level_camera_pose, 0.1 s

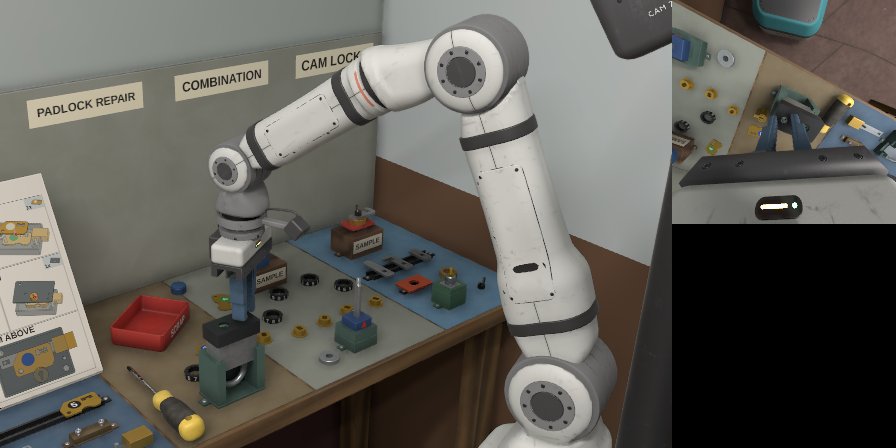R -114 656 1159, 1 100 -1, -31 0 -95, 19. Base. Camera 792, 1 41 91, 100 -3 0
R472664540501600499469500405019 B500500500

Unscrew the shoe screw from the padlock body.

R472665540501600499469500405019
